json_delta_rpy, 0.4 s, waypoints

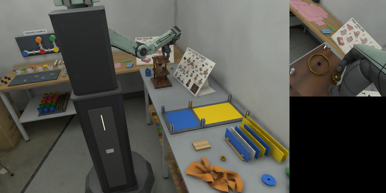R 480 -560 257, 0 1 -100, 98 17 0, 26, tips 19 25 149, 20 88 150, 8 52 89, -13 49 80. Base. Camera -1051 -116 885, 83 -13 -54, -19 -98 -7

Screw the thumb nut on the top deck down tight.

{"arm": {"position": {"x": 0.4, "y": 0.2, "z": 1.3}, "rotation": {"roll": 0.0, "pitch": -0.1, "yaw": 10.2}, "thumb": {"thumb_x": 0.0, "thumb_y": -0.1, "thumb_z": -0.2}, "index": {"index_x": -0.2, "index_y": -0.5, "index_z": 0.0}, "middle": {"middle_x": -0.2, "middle_y": 0.2, "middle_z": -0.6}, "ring": {"ring_x": 0.0, "ring_y": 0.2, "ring_z": -0.1}}, "base": {"forward": -0.2, "left": 0.0, "turn_left": 0.0}}
